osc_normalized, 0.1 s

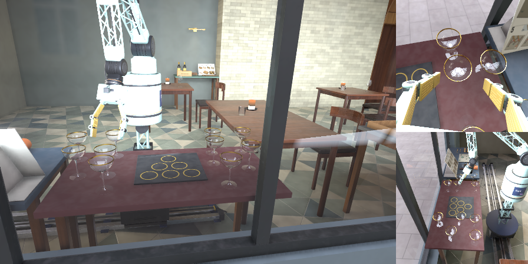R -136 -625 946, -15 -39 -91, -93 37 0, 130. Base. Camera 90 -1791 1340, 17 93 -31, 98 -17 3

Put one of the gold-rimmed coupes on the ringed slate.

[-0.047, -0.047, 0.063, -0.004, 0.009, -0.096, -0.48, 0.000, 0.000, 0.000]
